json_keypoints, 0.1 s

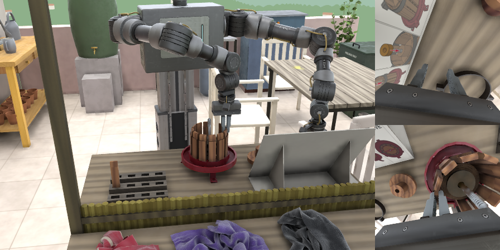R 372 112 175, -1 0 -100, -11 -99 0, 8. L 455 480 50, 0 0 -100, -99 -12 0, 48. Base. Camera 1662 -349 802, -89 21 -41, 23 97 -2
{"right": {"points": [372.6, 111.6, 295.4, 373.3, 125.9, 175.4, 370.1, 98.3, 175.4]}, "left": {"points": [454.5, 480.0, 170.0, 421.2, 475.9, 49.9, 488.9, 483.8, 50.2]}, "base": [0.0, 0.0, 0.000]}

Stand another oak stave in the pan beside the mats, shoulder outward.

{"right": {"points": [372.0, 111.1, 295.2, 373.6, 133.4, 175.3, 368.6, 89.9, 175.1]}, "left": {"points": [454.3, 479.8, 170.2, 421.0, 475.7, 50.0, 488.7, 483.7, 50.3]}}
